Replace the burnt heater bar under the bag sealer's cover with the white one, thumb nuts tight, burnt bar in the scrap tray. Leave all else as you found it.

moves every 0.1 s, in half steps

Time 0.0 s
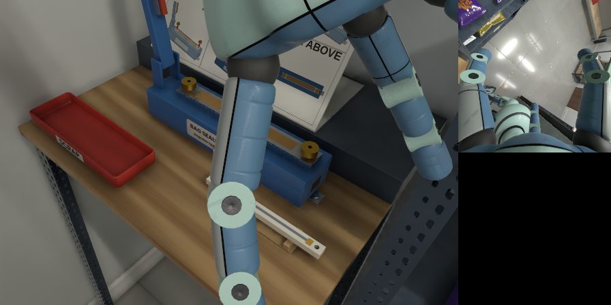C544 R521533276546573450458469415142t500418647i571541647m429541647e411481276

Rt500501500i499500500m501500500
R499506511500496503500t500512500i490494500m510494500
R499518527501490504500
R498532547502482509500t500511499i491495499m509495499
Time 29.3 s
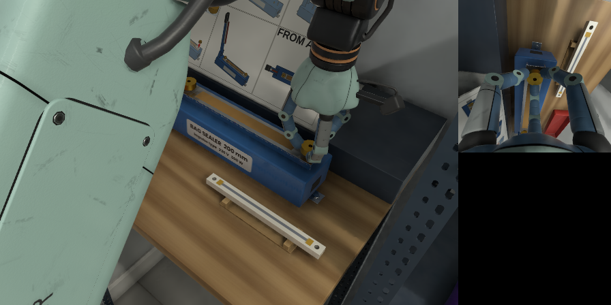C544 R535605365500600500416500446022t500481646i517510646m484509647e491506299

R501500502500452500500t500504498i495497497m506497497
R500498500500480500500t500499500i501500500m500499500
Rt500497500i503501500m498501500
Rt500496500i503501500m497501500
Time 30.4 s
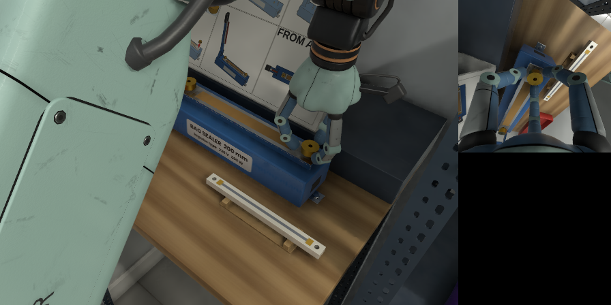C544 R535605366500600500430500428032t500476646i521512646m479512647e491506299

R500500500500528500500
R500500500500558500500
R500500500500586500500
R500500500500604500500
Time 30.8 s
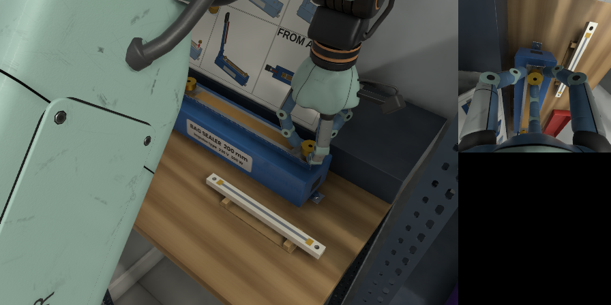C544 R535605366500600500408500460032t500476646i521512646m479512647e491506299

R500500500499614498500
R500500500499616498500
R500502500502616499500
R500500500502616499500
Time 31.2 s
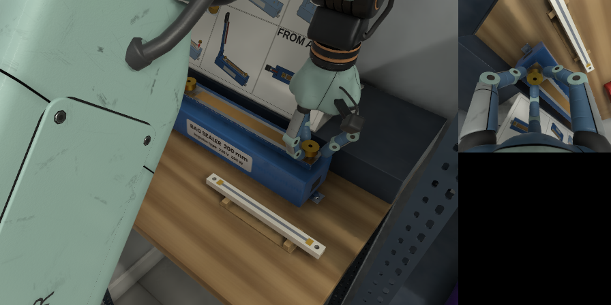C544 R536605366500600500410500544032t500476646i521512646m479512647e491506299

R500500500500616500500
R500500500500616500500
R500500500500616500500
R500500500500616500500
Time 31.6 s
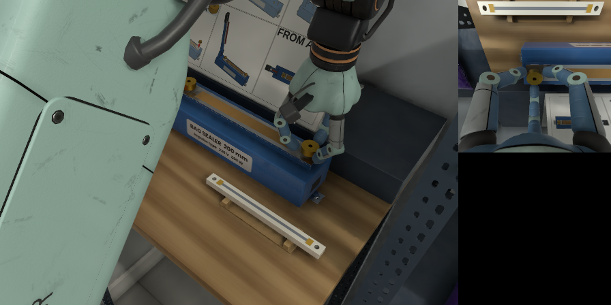C544 R536605366500600500476500597032t500476646i521512646m479512647e491506299

R500500500500616500500
R500500500500616500500
R500500500500616500500
R500500500499616498500
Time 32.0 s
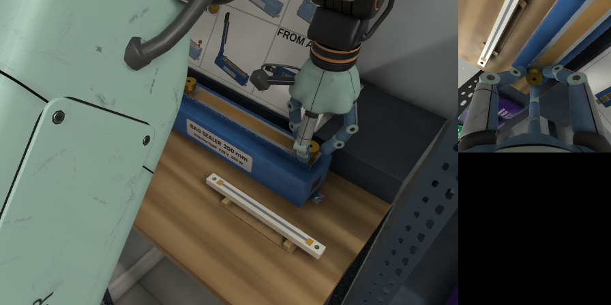C544 R535605366500600500560500580032t500476646i521512646m479512647e491506299

R500500500499614498500
R500500500500616500500
R500500500502616499500
R500500500502616499500
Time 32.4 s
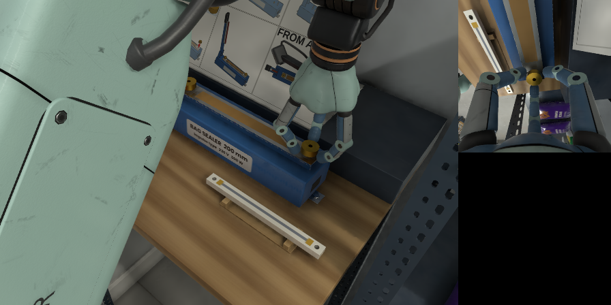C544 R536605365500600500600500506032t500476646i521512646m479512647e491506299

R500500500500614500500
R500500500500616500500
R500500500499616498500
R500500500499612498500
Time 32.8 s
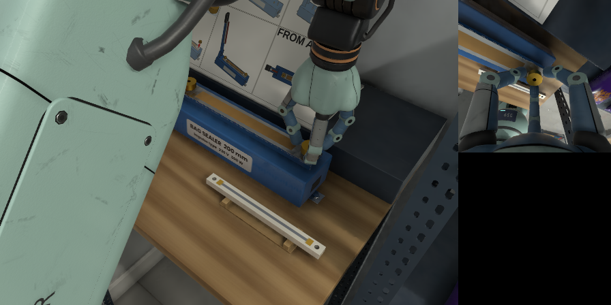C544 R535605365500600500569500427032t500476646i521512646m479512647e491506299

R500500500502594499500
R500500500502572499500t500505500i495497500m505497499
R500500500500540500500t500509500i492495500
Rt500506500i496498500
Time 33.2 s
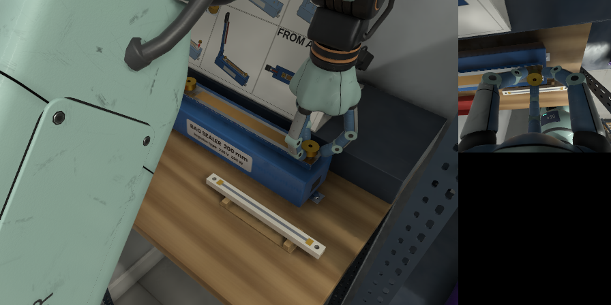C544 R535605365500600500522500402025t500480646i518510647m481510647e491506299

Rt500499500m500501500
Rt500503498i495497497m506497497
Rt500507497i490494495m511494495
R500500500500496500500t500511496i486492493m515491493
R500500500500472500500m514492493
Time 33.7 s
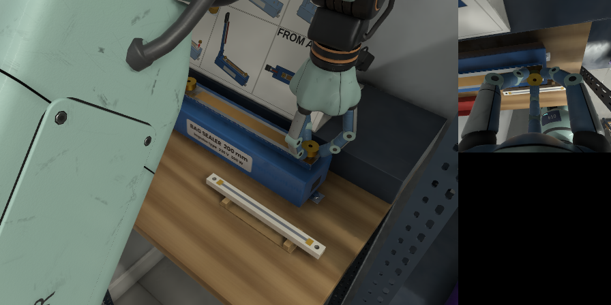C544 R535605366500600500522500403022t500481646i516510646m483510646e491506299

R500498500500444500500
R500498500500416500500t500509495
R500500500500396500500
R500500500500388500500i488492493
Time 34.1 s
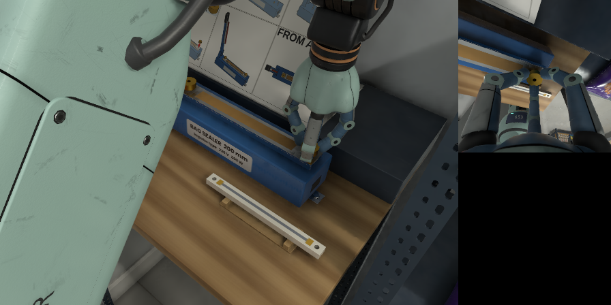C544 R535605366500600500573500431022t500481646i516510646m482509646e491506299

R500498500498384501500
R500498500498382501500
R500498500501384502500
R502498499501384502500
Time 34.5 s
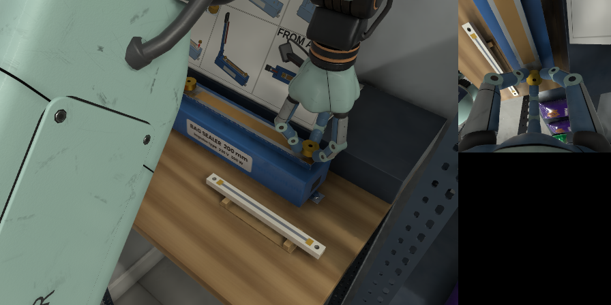C544 R535605366500600500599500512022t500481646i516509646m482509646e491506299

R502498499500386500500
R500498500498386501500
R500498500498384501500
R501498502501384502500
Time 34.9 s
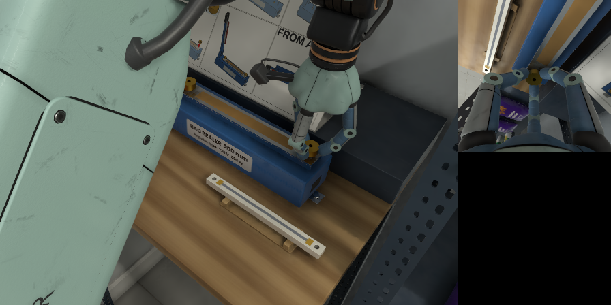C544 R535605366500600500555500583022t500481646i516509646m483509646e491506299

R502498499501384502500t500511496i488493494m513494494
R502498499500384500500
R501498502500382500500
R501498502500384500500
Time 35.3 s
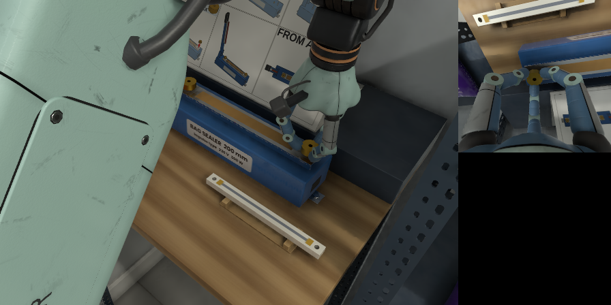C544 R535605365500600500471500596022t500481646i517509646m483509646e491506299

R501500502500386500500
R501500502500384500500
R501498502498384501500
R501498502498384501500
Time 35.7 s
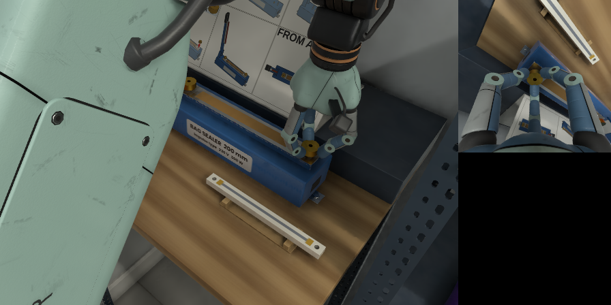C544 R536604365500600500408500540022t500481646i517509646m483509646e491506299

R501500502501384502500
R500500500501384502500
R500498500500388500500
R498500501500404500500
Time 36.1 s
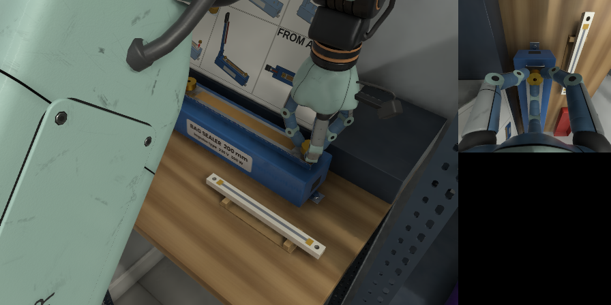C544 R536604365500600500410500456022t500482646i517510646m483510646e491506299

R500500500500428500500t500507497i490494495m509494496
R500500500500460500500t500502499i497498499m503498499
Rt500499500i501501500m499501500
Rt500497500i503501500m498502500
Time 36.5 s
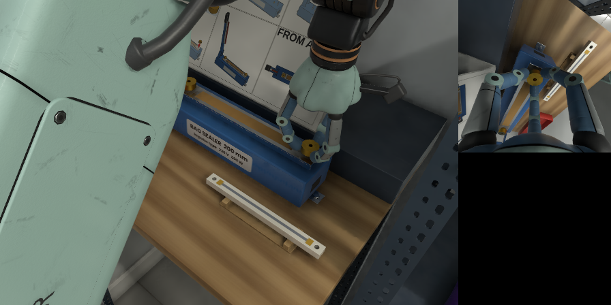C544 R536604365500600500430500428024t500481646i517510647m482510647e491506299

Rt500497500i503502500m497502500
R500500500
Rt500498500i502501500m499501500
Rt500498500
hold
Rm499500500
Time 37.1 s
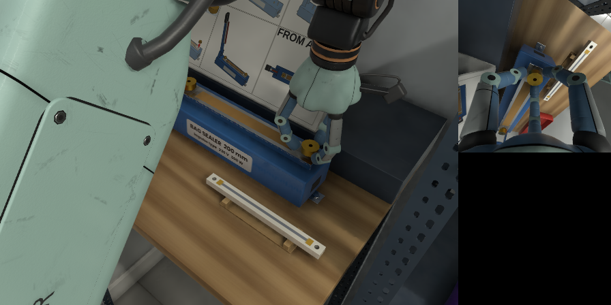C544 R536604365500600500430500429031t500476646i521512647m479512647e491506299

hold
hold
R500500500500526500500
R500500500500558500500
R500500500500586500500
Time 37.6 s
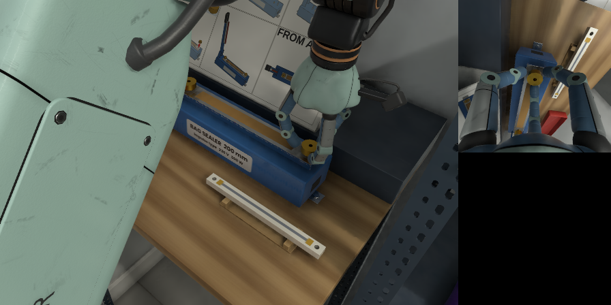C544 R536604365500600500412500452032t500476646i521512647m479512647e491506299

R500500500502604499500
R500500500502614499500
R500500500500614500500
R500500500500614500500
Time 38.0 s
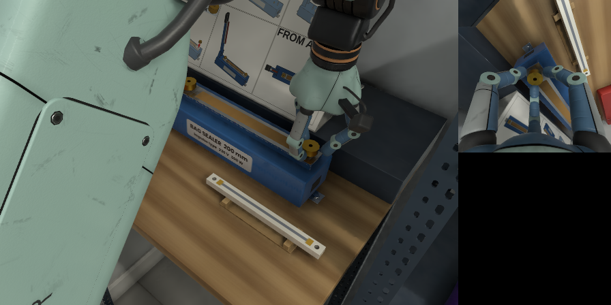C544 R536604365500600500406500534032t500476646i521512647m479512647e491506299

R500500500499616498500
R500500500499616498500
R500500500500616500500
R500500500500614500500
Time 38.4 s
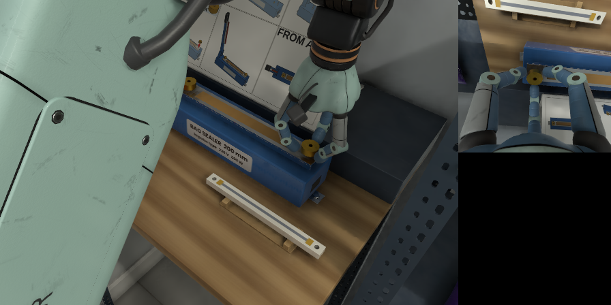C544 R536604365500600500466500594032t500476646i521512647m479512647e491506299

R500500500500616500500
R500500500500616500500
R500500500500616500500
R500500500500614500500
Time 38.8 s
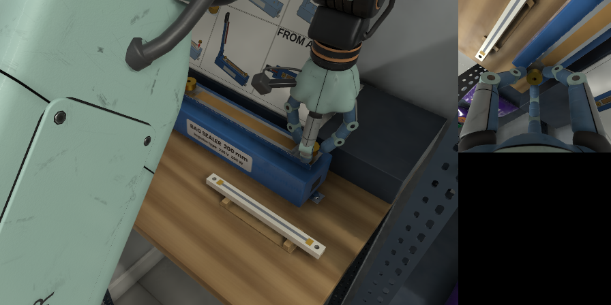C544 R536604365500600500550500587032t500476646i521512647m479512647e491506299

R500500500500616497500
R500500500500614497500
R500500500500616500500
R500500500500616500500
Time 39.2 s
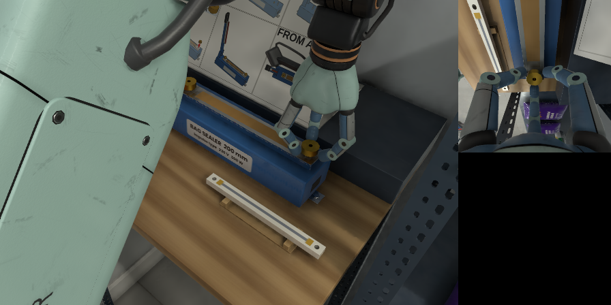C544 R536604365500600500598500518032t500476646i521512647m479512647e491506299

R500500500500616500500
R500500500502616499500
R500500500500618497500
R500500500499616498500
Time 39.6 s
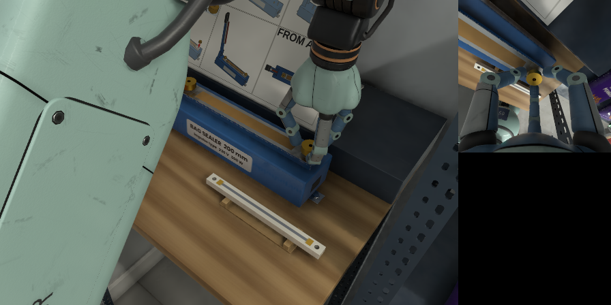C544 R536604365500600500577500436032t500476646i521512647m479512647e491506299

R500500500500612500500
R500500500500594500500
R500500500500570500500t500505500i496497500m505498500
R500500500500540500500t500509500
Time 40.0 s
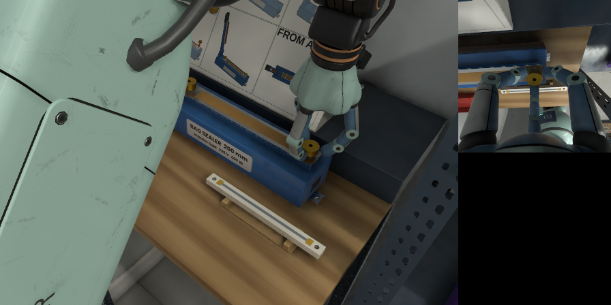C544 R536604365500600500524500403028t500478646i519511647m480511647e491506299

Rt500504500i496497500
Rt500499500i495497500m501500500
R500500500t500503499i497499499m503498499
Rt500508497i493496496m508495496
Rt500511496i491495494m511493494
Rt500509496
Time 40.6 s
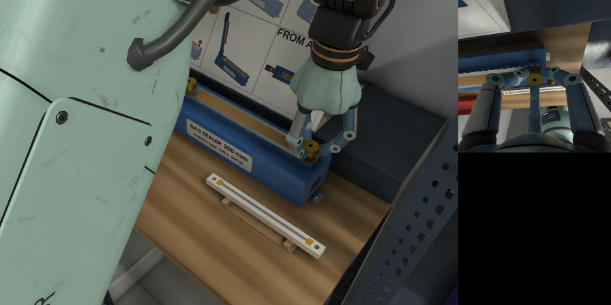C544 R536604366500600500522500402022t500482647i516510646m483510646e491506299

R500500500500496500500m510494495
R500500500500472500500
R500498500500444500500t500508497i491494496
R500498500500416500500
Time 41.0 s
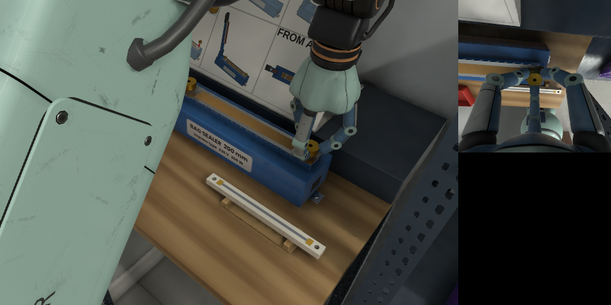C544 R535604366500600500549500413022t500482646i516510646m483510646e491506299

R500500500500396500500
R500500500500386500500t500509496i490493495m511493495
R502498499501384502500t500510496i489492495m513493494
R502500499501384502500t500512495i488492494m514492493
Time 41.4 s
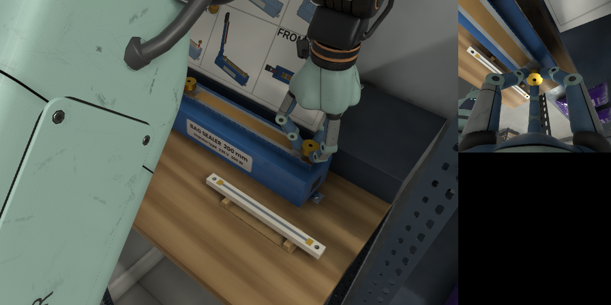C544 R535604366500600500598500480022t500481647i516509646m483509646e491506299

R500500500500386500500
R500500500500384500500
R503500500498384501500
R503500500498384501500
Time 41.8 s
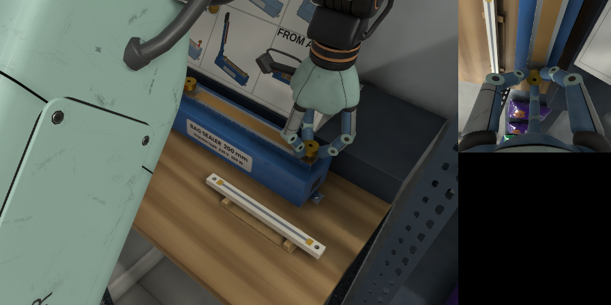C544 R535604365500600500579500562022t500481647i516509646m483509646e491506299

R501500502500384500500
R501500502501384502500
R503500500501384502500
R503500500500384500500
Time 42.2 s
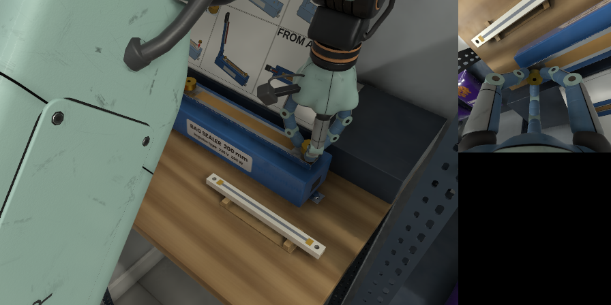C544 R535604365500600500503500600022t500481647i517509646m484510646e491506299

R501500502500384500500
R501500502500384500500
R501500502500384500500
R501500502500384500500i487492493
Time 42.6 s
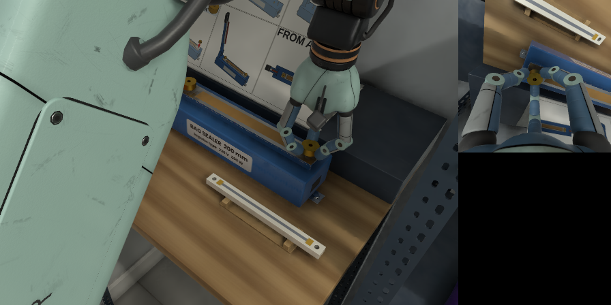C544 R535604365500600500425500566022t500482647i517509646m484510646e491506299

R501500502500386500500
R501500502501384502500
R501500502500382503500
R500500500500384500500
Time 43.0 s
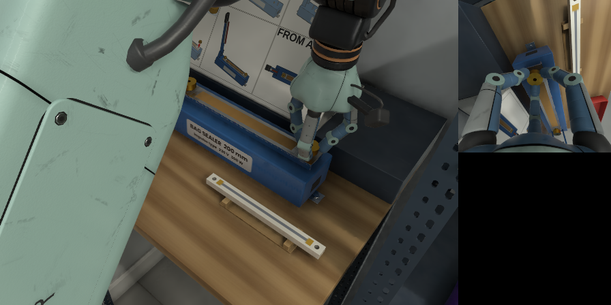C544 R536604365499600500401499486021t500482647i517509646m484510646e492506299

R498500501500388500500
R498500501500406500500
R500500500500430500500t500509496i490494495m509493495
R500500500500460500500t500503499i496498499m503498499
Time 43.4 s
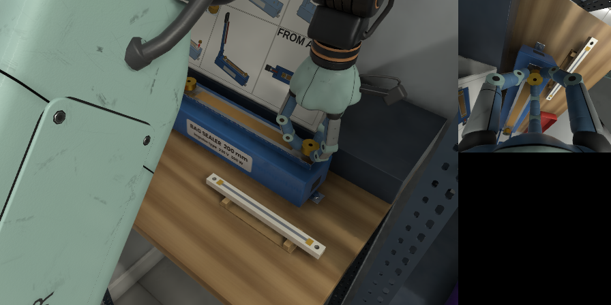C544 R536604366500600500428500430022t500482647i517509646m483510646e491506299

R500500500t500499500i501501500m499501500
Rt500497500i503501500m498502500
Rt500495500i504502500m497502500
hold
